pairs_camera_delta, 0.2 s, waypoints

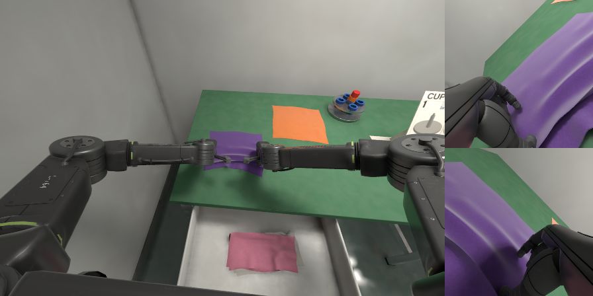R 149 37 718, 1 53 85, 6 -85 53, 30, tips 13 9 102, 12 69 105, 5 36 62, -8 34 55, -18 33 50. L -39 29 727, 1 53 85, -7 85 -53, 28, tips 13 -12 101, 12 -69 105, 5 -37 62, -8 -34 56, -18 -33 50. Base. Head 5 50. Camera 1440, 0 -64 -77

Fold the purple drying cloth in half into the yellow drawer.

R: position x=+0 y=+5 z=+2 rotation rx=+0.2 ry=+0.1 rz=-0.1 grip=+11 thumb thumb_x=+2 thumb_y=-11 thumb_z=+0 index index_x=+0 index_y=+0 index_z=+0 middle middle_x=+0 middle_y=+0 middle_z=+0 ring ring_x=+0 ring_y=+0 ring_z=+0 little little_x=+0 little_y=+0 little_z=+0 | L: position x=+0 y=+4 z=+2 rotation rx=+0.1 ry=+0.0 rz=+0.0 grip=+13 thumb thumb_x=+1 thumb_y=+12 thumb_z=+1 index index_x=+0 index_y=+0 index_z=+0 middle middle_x=+0 middle_y=+0 middle_z=+1 ring ring_x=+0 ring_y=+0 ring_z=+0 little little_x=+0 little_y=+0 little_z=+0
